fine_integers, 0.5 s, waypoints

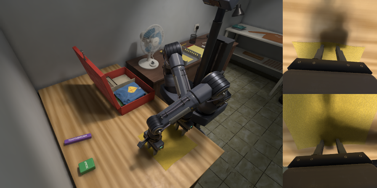R 348 182 14, 0 0 -100, -3 -100 0, 40. L 564 174 14, 0 0 -100, -3 -100 0, 39. Base. Camera 888 473 802, -47 -59 -66, -79 61 2
34764,18232,1356,31386,-399,64,4008,56371,17408,1429,31388,-429,-51,3930,0,0,0

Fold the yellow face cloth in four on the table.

34764,18232,1156,31390,-389,70,3508,56341,17513,1256,31391,-428,-52,3531,1,11,-1
